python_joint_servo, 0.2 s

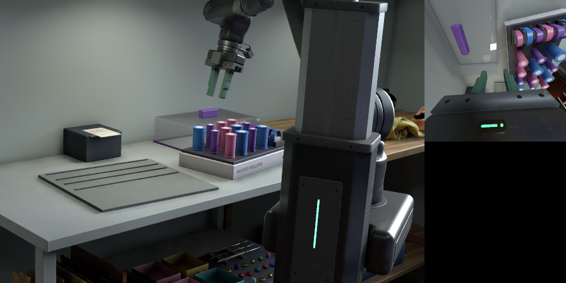R joints -50 55 47 16 85 67, 473 490 172, -28 10 -95, -34 -94 0, 37. Torso joints 417. Base. Camera -1404 -274 514, 90 37 -23, 39 -92 6
arm.servo_j([-0.870, 0.959, 0.814, 0.285, 1.482, 1.174])
arm.gripper.move(0.037)
torso.move(0.417)
base.move(0.000, 0.000, 0.000)

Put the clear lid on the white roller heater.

arm.servo_j([-0.900, 1.050, 0.679, 0.142, 1.457, 1.252])
